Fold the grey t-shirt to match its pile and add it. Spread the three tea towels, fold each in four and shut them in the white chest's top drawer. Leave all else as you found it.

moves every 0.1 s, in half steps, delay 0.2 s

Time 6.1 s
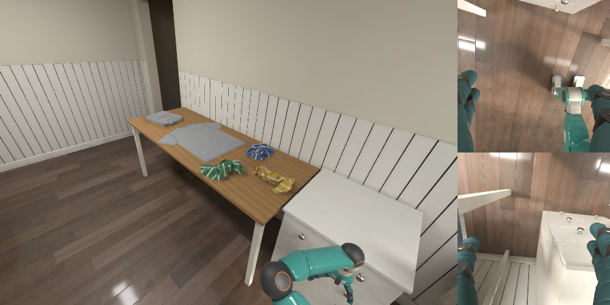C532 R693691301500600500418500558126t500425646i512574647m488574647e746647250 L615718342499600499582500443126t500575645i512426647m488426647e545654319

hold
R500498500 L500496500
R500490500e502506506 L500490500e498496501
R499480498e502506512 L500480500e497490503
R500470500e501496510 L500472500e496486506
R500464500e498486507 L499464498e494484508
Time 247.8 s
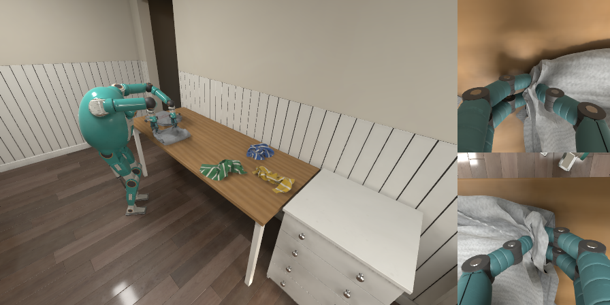C532 R332710667510599491426514566002t500491643i512510645m488510645e353623609 L368716709512598484560480423000t500508642i512491644m488491645e299628750

Rt500516492i500487495 Li500512495m500512495
Rm500487495 Li500512495
hold
hold
Ri500487494m500487494
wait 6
R500496498 L500494498e502490500
R503492497e500486500 L501486496
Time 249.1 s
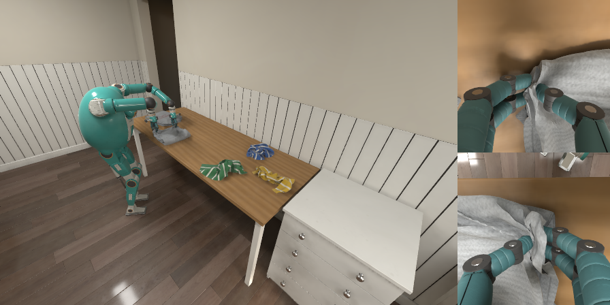C532 R332710667510599491426514565001t500491643i512510645m488509645e353623609 L368716709512598484560480423000t500508642i512491645m488491645e300628749

R505486497e500484498 L501478494
R505482495 L502472492
R504482493 L502474492
R506478493 L504472491
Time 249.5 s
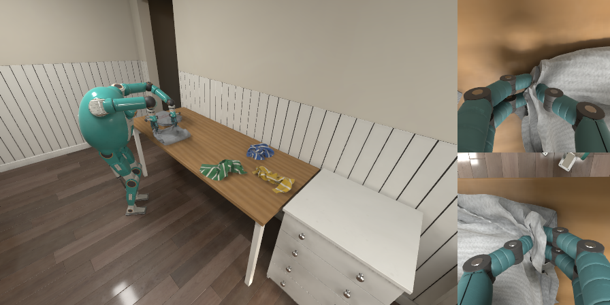C532 R332707667510599491426514565001t500491643i512510645m488509645e354621608 L368712708513598484560480423000t500508642i512491645m488491645e300626749

R508476494 L507468489501500502500
R508478494501500502500 L507468489503498505500
R508478494503500505500 L509470490505496505500
R506478493503500505500 L509470488505496503500
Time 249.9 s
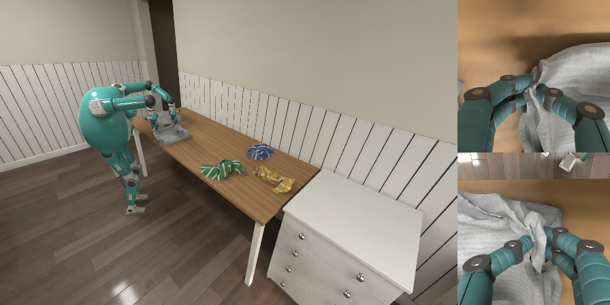C532 R334703665510599491426513566001t500491643i512510645m488509645e355618606 L369706706511598485561481423000t500507642i512491645m488491645e300623749

R506476491503500503500 L509470488505498503500
R508476492503500503500 L509470488505498505500
R508476492 L511470488505498505500
R508476492501502502500 L511470488505496505500
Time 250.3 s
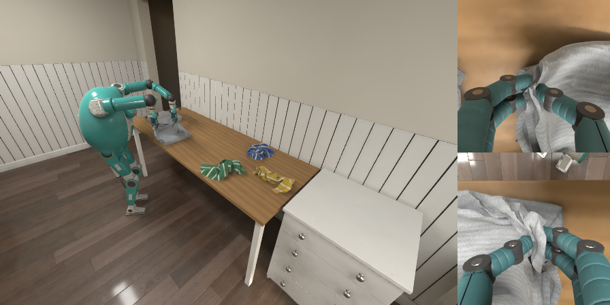C532 R335697663507600494425509566001t500491643i512510645m488509645e357615600 L371699704508599490563487424000t500507642i512491645m488491645e305619746

R508476492503502503500 L511472488505496503500t500486493
R506478491503500505500 L512474486505498503500
R506478491 L512476486505498505500
R506480491501500502500 L511478488505498505500
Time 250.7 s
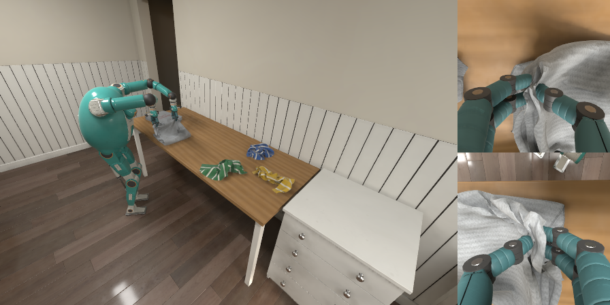C532 R337692662504600496425506566001t500491643i512510645m488509645e359612596 L374692701505600494565492425000t500507642i512491645m488491645e309616743

R506484493 L508482492503498503500t500486493i500512495
R503490497 L505488495
R502494499 L503494497
Lm500513495
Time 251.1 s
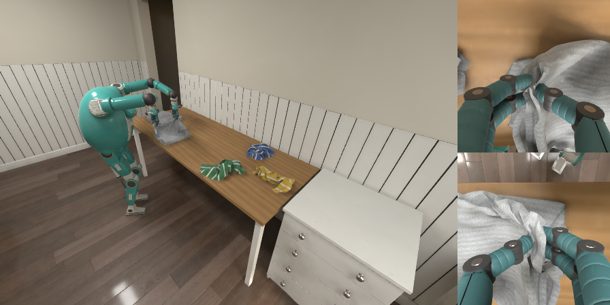C532 R338689660503600497425505566001t500491643i512510645m488509645e360611593 L375688699503600497566496425000t500507643i512491645m488491645e311615740

hold
Lt500485493i500513495
hold
Lt500485492m500513494
R500500500502502500500 Lt500484492i500514494m500514494
R503494497 L505494497502498500500
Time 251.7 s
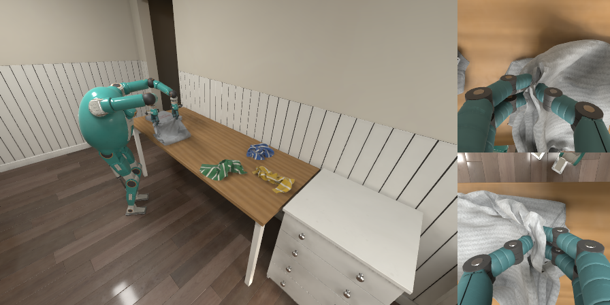C532 R338688660503600497425505566001t500491643i512510645m488509645e360610593 L376688699503600497566496425000t500507643i512491646m488491645e312614740

R506484491 L510484494
R510472484501502502500e505478479 L515470487501496502500
R515462479503504503500 L520462484501494502500
R518458476503504503500 L523458481503494503500
